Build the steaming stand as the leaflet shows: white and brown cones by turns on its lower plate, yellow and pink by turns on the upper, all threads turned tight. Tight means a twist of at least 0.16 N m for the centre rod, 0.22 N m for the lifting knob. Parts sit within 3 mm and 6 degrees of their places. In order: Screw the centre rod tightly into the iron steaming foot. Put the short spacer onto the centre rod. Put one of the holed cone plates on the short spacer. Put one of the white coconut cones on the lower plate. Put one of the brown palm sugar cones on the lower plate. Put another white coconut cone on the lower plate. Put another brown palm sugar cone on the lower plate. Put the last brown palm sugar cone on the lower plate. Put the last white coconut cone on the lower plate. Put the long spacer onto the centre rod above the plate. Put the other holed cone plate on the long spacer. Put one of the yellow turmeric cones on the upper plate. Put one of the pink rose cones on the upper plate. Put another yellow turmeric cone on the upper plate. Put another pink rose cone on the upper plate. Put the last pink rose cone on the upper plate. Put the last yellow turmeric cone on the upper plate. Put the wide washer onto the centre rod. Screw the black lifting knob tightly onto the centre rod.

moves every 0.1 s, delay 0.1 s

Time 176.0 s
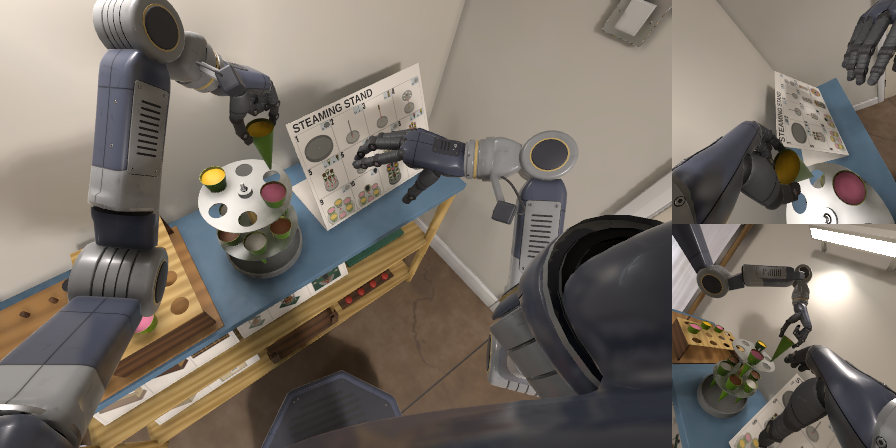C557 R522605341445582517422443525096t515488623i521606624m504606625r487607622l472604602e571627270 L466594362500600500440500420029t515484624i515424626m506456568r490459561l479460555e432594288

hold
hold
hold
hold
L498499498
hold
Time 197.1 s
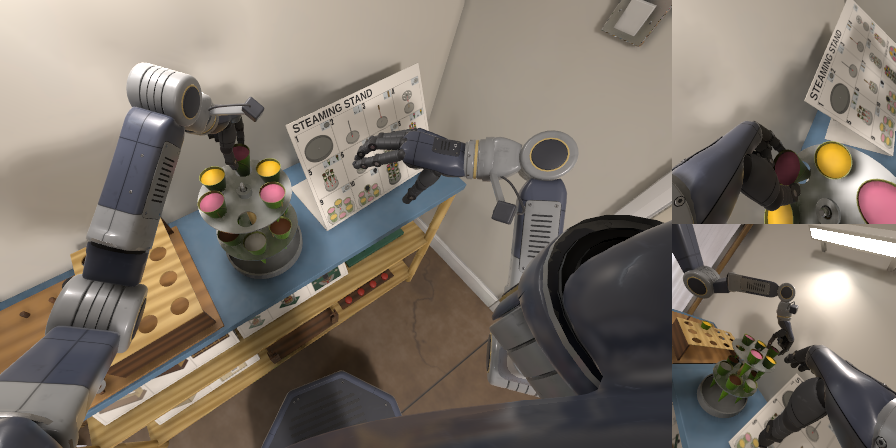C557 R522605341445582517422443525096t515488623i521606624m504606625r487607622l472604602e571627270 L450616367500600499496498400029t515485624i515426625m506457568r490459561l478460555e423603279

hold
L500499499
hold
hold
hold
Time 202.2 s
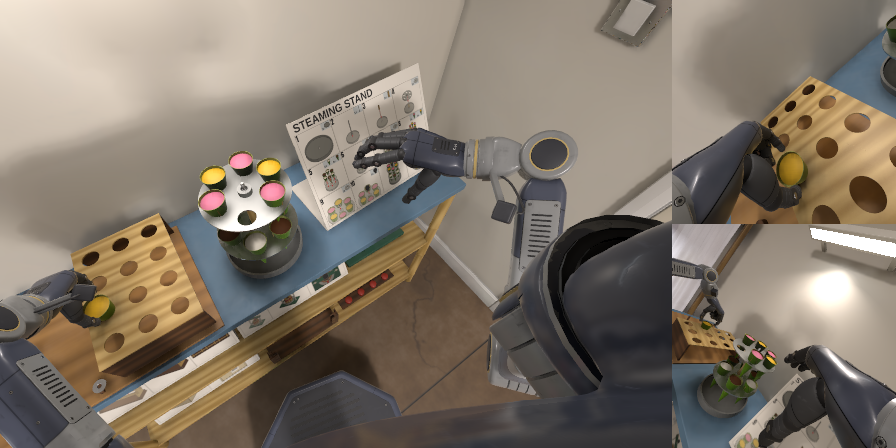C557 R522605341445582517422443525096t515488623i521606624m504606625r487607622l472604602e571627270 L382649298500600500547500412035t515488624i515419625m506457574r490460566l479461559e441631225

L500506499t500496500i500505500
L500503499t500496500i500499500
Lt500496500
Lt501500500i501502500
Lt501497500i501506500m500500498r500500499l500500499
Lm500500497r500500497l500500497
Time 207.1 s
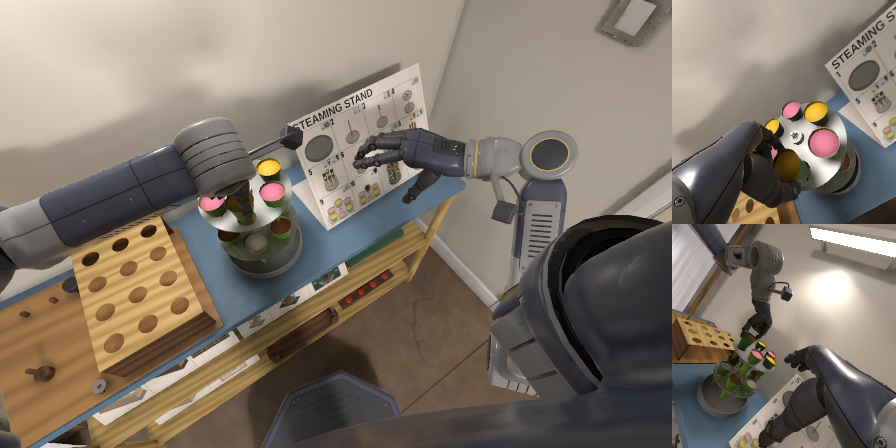C557 R522605341445582517422443525096t515488623i521606624m504606625r487607622l472604602e571627270 L457614335501600498554498416028t516483625i514423626m506457568r490459561l479460555e400571281

L500511499t500496499i501505499
L499505498
hold
L500499499
hold
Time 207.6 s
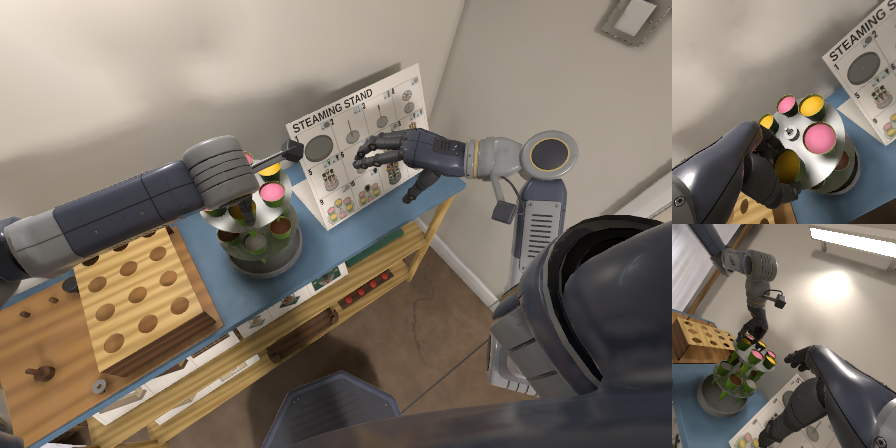C557 R522605341445582517422443525096t515488623i521606624m504606625r487607622l472604602e571627270 L456619335501600498554498416029t516484624i515423625m506457568r490459561l479460555e399574280

hold
hold
L500500499t500498500i500502500
L500501499t500499500i500501500
Lt500502500i500499500
Lt500503500i500497500
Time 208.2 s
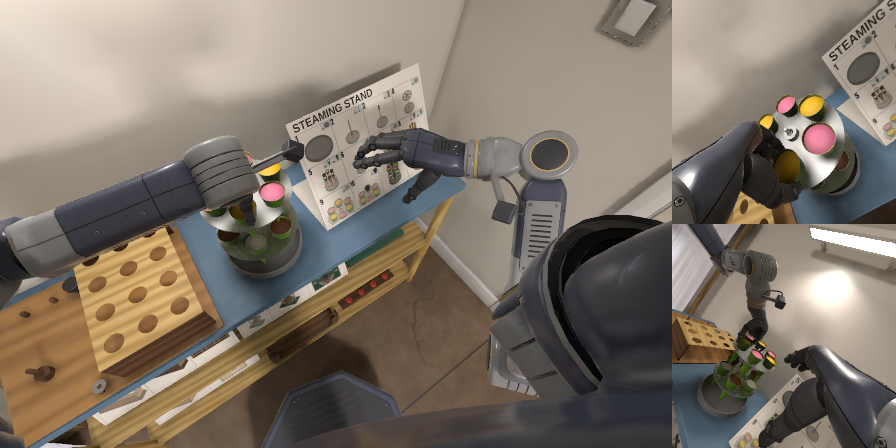C557 R522605341445582517422443525096t515488623i521606624m504606625r487607622l472604602e571627270 L457619335501600498554498416029t516484624i515423625m506457568r490459561l479460555e399574280

Lt500504500i500496500
L499496498t500507500i500492500m500500502r500500501l500500501
L498482497500499500500m500500503r500500502l500500502
L495470494500498500500m500500504r500501503
L483484483500495500500m500500503r500501503l500500502e487493490
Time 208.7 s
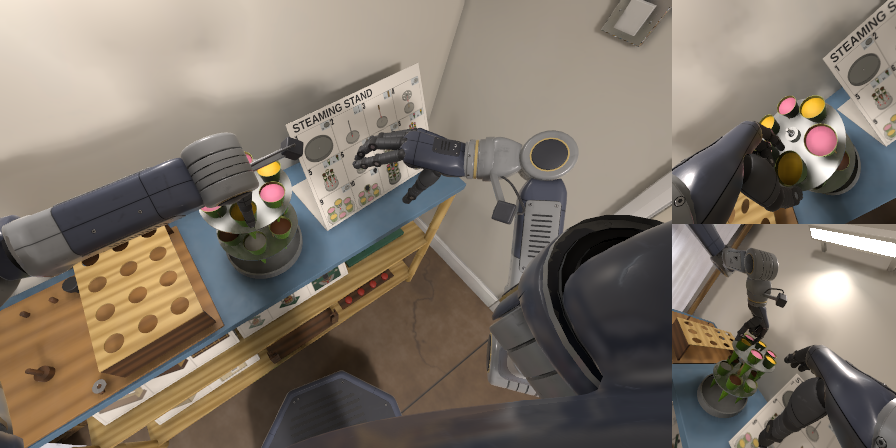C557 R522605341445582517422443525096t515488623i521606624m504606625r487607622l472604602e571627270 L456616335501600498555498416040t515491624i515415625m506457570r490459562l478460556e399573280

L470506472501492500500m500500502r500500502e477504476
L464518467501490500500r500500502l500500501e474513468
L464521466501490499500m500500501l501500501e476516464
L465523467501490499500e478515461
L465523467500490500500e479513458
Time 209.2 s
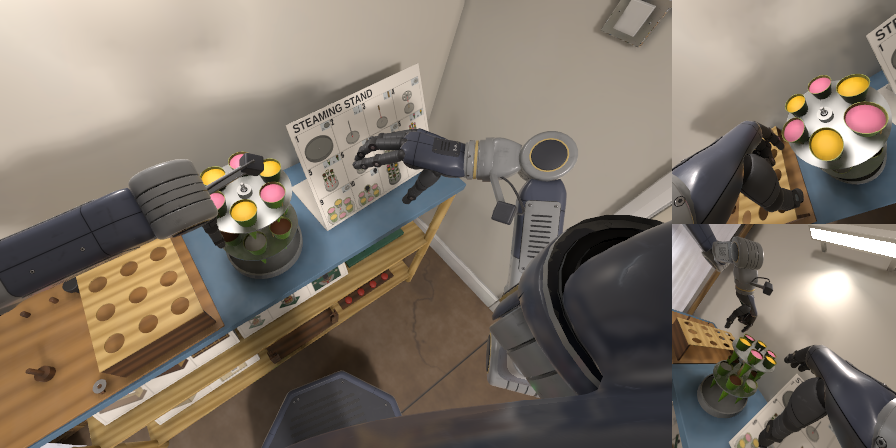C557 R522605341445582517422443525096t515488623i521606624m504606625r487607622l472604602e571627270 L442618322502600500566499425042t515493624i515414625m506457574r490460566l478460558e389576267

L465522467500490500500l500501501e482510456
L465522467501489500500e483508453
L465522467501489500500e486505451
L465522467500490500500e489503448
L465523467500490500500e493500448
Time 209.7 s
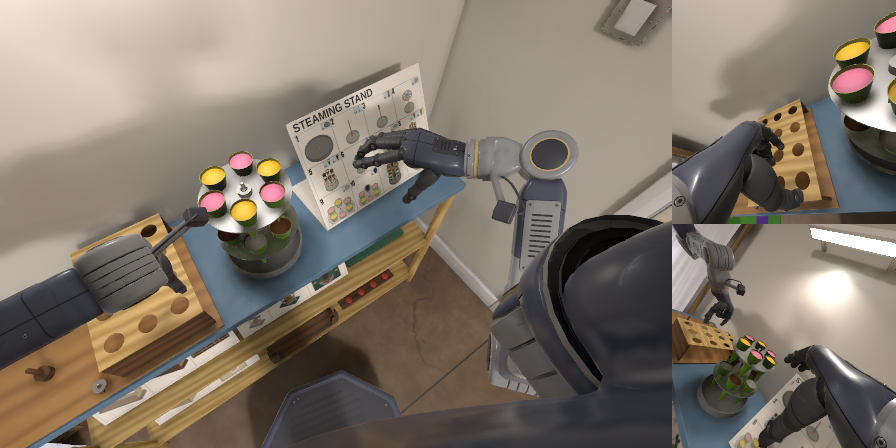C557 R522605341445582517422443525096t515488623i521606624m504606625r487607622l472604602e571627270 L423630304502600502580500440042t515493624i515414625m506457574r490460566l478461559e378581242

L466522467501490500500e496497448
L466522467501490500500e499494448
L465522467501490500500e504493450
L465522468501489500500e506492453
L465522468501490500500e509491457
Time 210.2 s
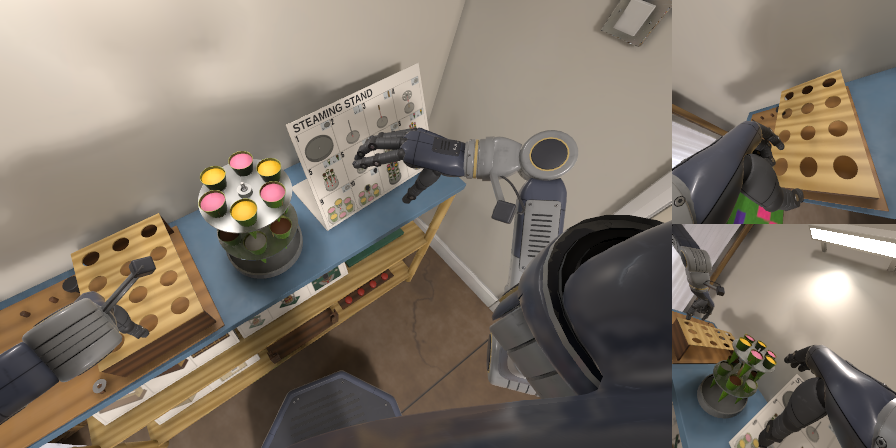C557 R522605341445582517422443525096t515488623i521606624m504606625r487607622l472604602e572627271 L403643286502600504590500456042t515493624i515414625m506457574r490460566l478461559e377579212

L465522467501490500500e511490460
L466523467500490500500
L469527470500490500500
L472531474501491500500
L482535483501495500500e509511490
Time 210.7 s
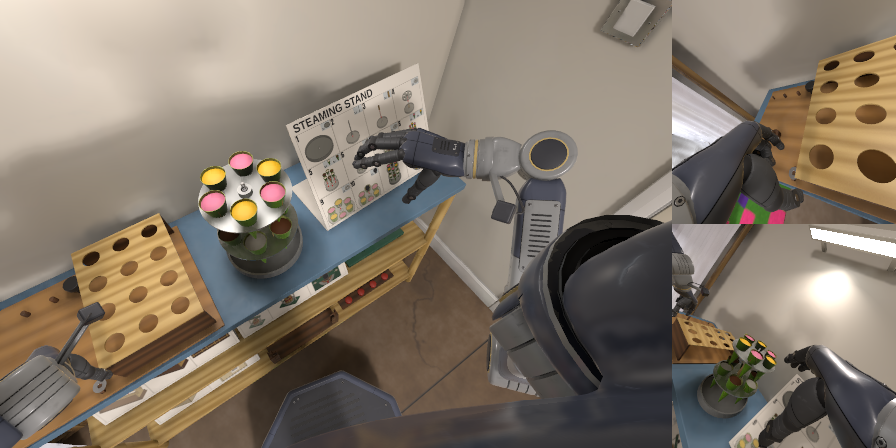C557 R522605341445582517422443525096t515488623i521606624m504606625r487607622l472604602e571627271 L385657270502600506596500474042t515493624i515414625m506457574r490460566l478461559e383575192

L492535492500498500500e505516501
L498523498500499500500e503514504
L500509499
hold
hold
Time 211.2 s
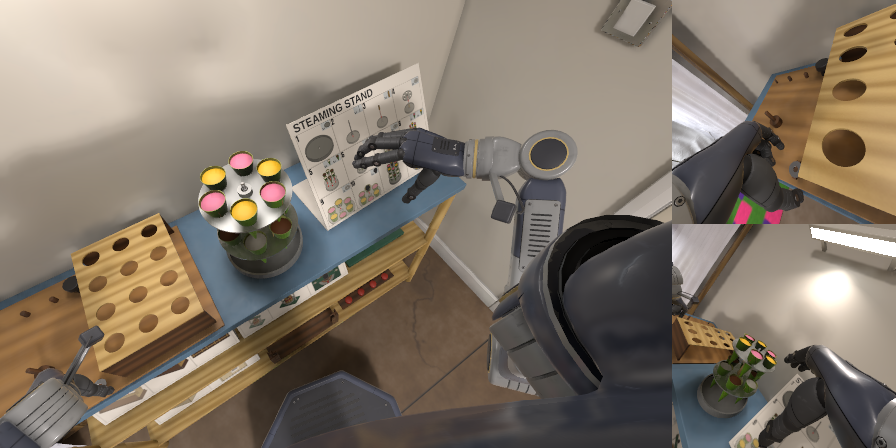C557 R522605341445582517422443525096t515488623i521606624m504606625r487607622l472604602e572627271 L380671265502600507598500479042t515493624i515414625m506457574r490460566l478461559e387581189

hold
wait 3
L501499500
hold
L501500500
hold
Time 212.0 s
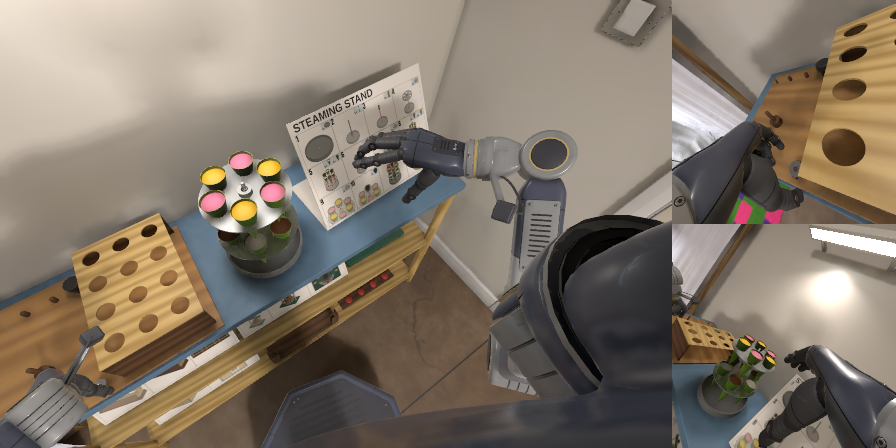C557 R522605341445582517422443525096t515488623i521606624m504606625r487607622l472604602e572627271 L380671265502600507598500479042t515493624i515414625m506457574r490460566l478461559e387581190

hold
hold
L501506500t499495500i500506500
L501512501
L501513501t500496500i501505500
L501511501t500496500i500505500
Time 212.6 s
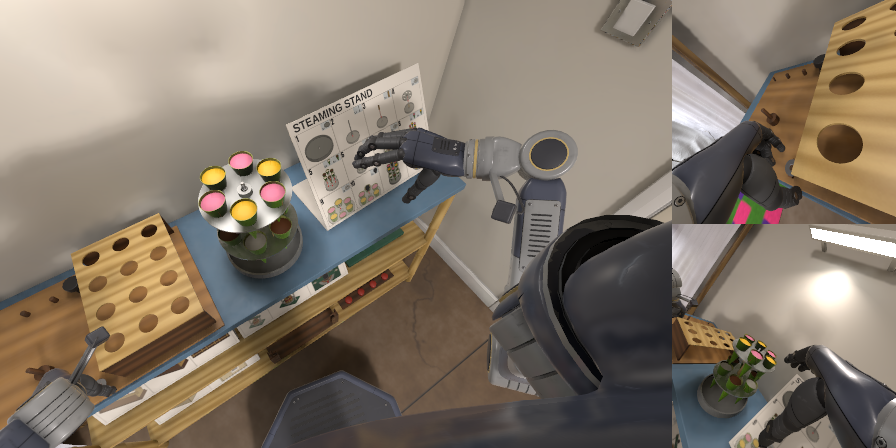C557 R522605341445582517422443525096t515488623i521606624m504606625r487607622l472604602e572627271 L380674266502600507598500479036t515489624i515419625m506457574r490460566l478461559e387583190

L501507500i500505500
L500503500t500497500i500505500
Lt500496500i500505500
Lt500496500i500505500
L501499499t500496500i500505500
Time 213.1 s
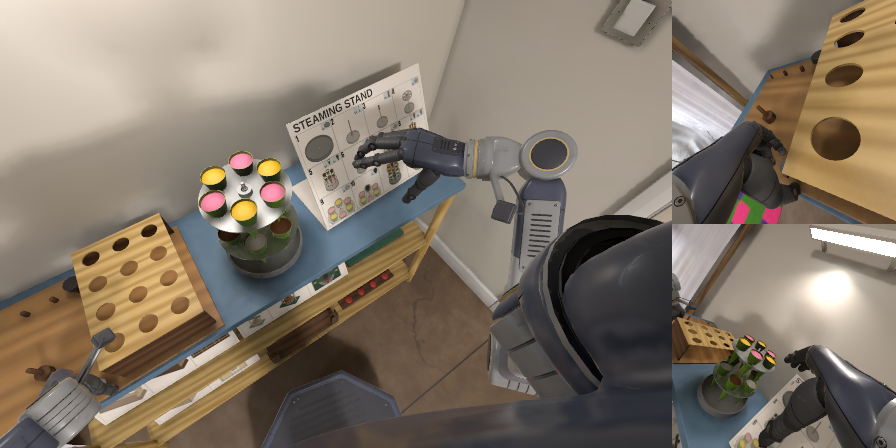C557 R522605341445582517422443525096t515488623i521606624m504606625r487607622l472604602e572627271 L380677266502600507598500479027t515484624i515426625m506457574r490460566l478461559e388586191

Lt500496500i500505500
Lt500496500i500505500
Lt500495500i500505500
Lt500495500i500505500
Lt500495500i500505500
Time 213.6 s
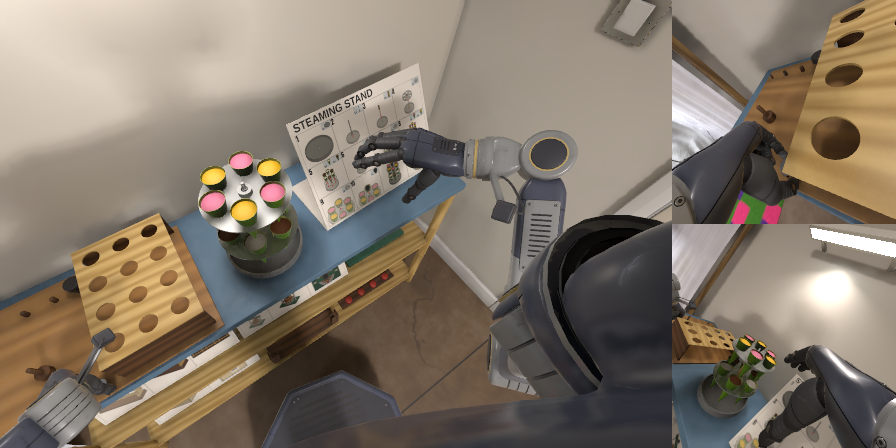C557 R522605341445582517422443525096t515488623i521606624m504606625r487607622l472604602e572627271 L380677266502600507598500479017t515477624i515434625m506457574r490460566l478461559e388586191

Lt500495500i500505500
Lt500495500i500501500
Lt500497499i500504499
Lt500493498i501509497m500500498r500499498l501500498
Lt501490497i502513496m500500497r500500497
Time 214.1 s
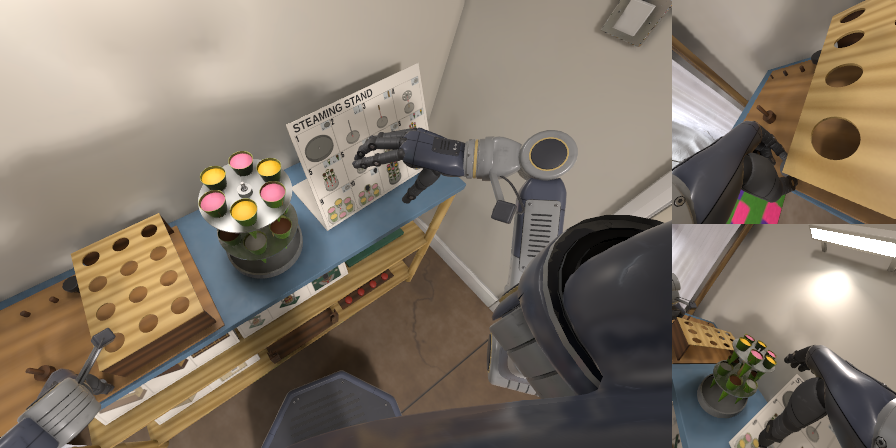C557 R522605341445582517422443525096t515488623i521606624m504606625r487607622l472604602e572627271 L380677266502600507598500479012t515473624i515436626m506457574r490460566l478461559e388586191

L501497500t500493498i501509497m500500497r500500497l501499497
L501483500t501497499i501504499m500500497r500500497e496490499
L504468502500501500500t500501500i500502499m500500497r500500497l500500498e493480497
L507456506500504500500t500499500i500502500m500500497r500500497l500500498e492475498
L511451511500507500500t500497500i500503500m500500497r500500497l500500498e490472501
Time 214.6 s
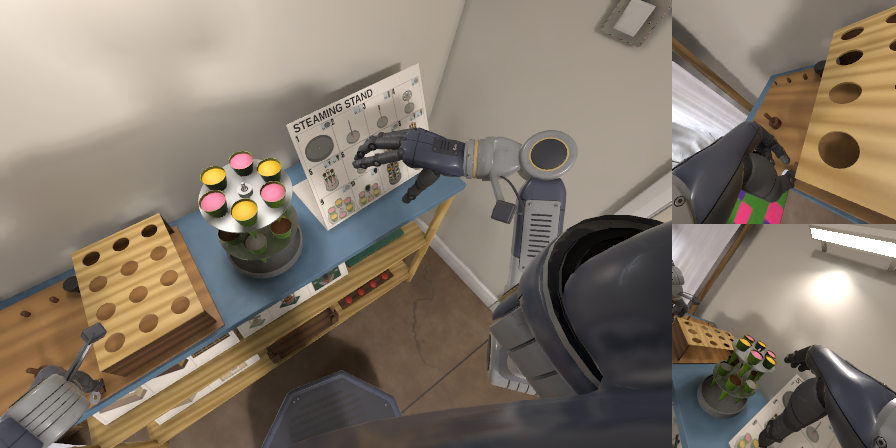C557 R522605341445582517422443525096t515488623i521606624m504606625r487607622l472604602e572627271 L380668266502600507598500478003t516468623i516443623m506457569r490460561l479460555e386582190

L517452518500510500500t499499502i499498502m500500506r500500505l500501505e487473509
L522457525500514500500t499499502i499499502e486477517
L526464530500517500500t500498501i500501501e486483523
L523475526500515500500t500495500i501505500e489489522
L513489512t500494500i501505500e494494513
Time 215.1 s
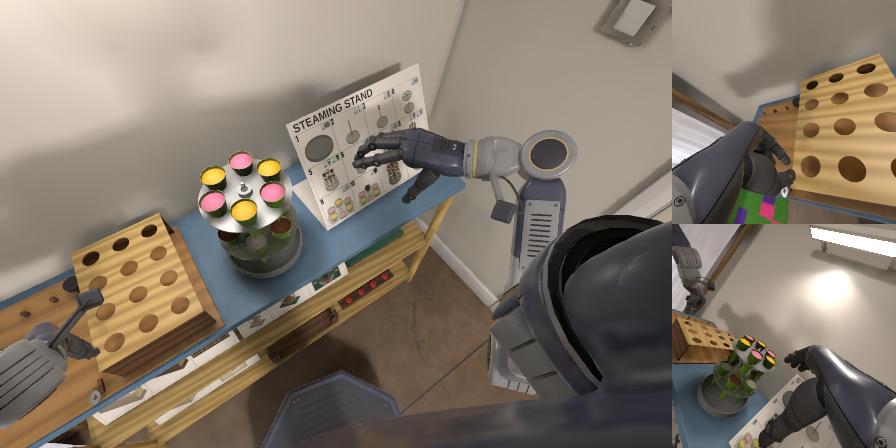C557 R522605341445582517422443525096t515488623i521606624m504606625r487607622l472604602e572627271 L391645279503600506589500455000t515465625i516444626m507457574r490460566l478461560e379569196

Lt500495500i501504500e499499503
Lt500495500
Lt500497499i500504499
L495506491501503500500t500501500i499500500
L487515480502506499500t500511500i499490501
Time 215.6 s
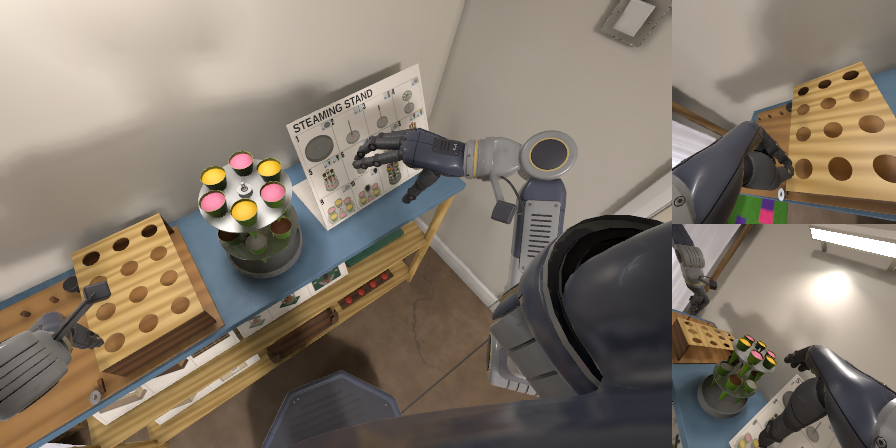C557 R522605341445582517422443525096t515488623i521606624m504606625r487607622l472604602e571627271 L393644281503600506587500451000t515460625i517448626m507457574r490460566l478461560e378567199

L480524471503510499500t500518500i499482501
L478531467505513499500t500518499i499483499e522487459
L478535466505514498500i499485498e522492465
L478535467505514498500t500505500i499492499e517495476
L484536475504511498500e508503489
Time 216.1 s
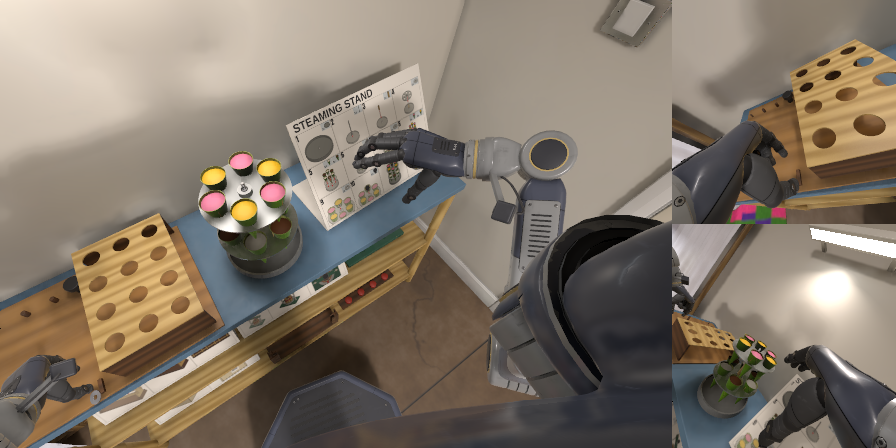C557 R522605341445582517422443525096t515488623i521606624m504606625r487607622l472604602e571627271 L381659265508599512575502434023t515480624i515428626m507457574r490460566l478461560e388562181

L493536485502507499500e503516499
L499526494501504499500e501517502
L500511498
L501503499
hold
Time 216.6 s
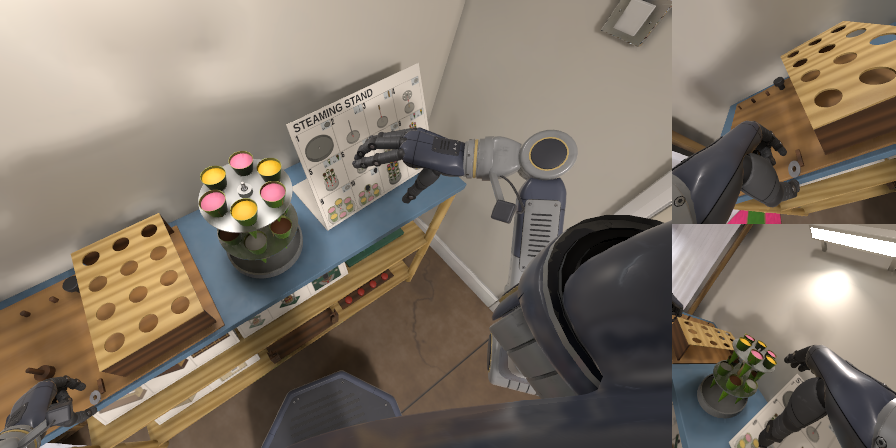C557 R522605341445582517422443525096t515488623i521606624m504606625r487607622l472604602e572626271 L379672260511598514568503427025t515481625i515426626m507457574r490460566l478461560e390567178

hold
L500499500
hold
hold
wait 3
L501504500
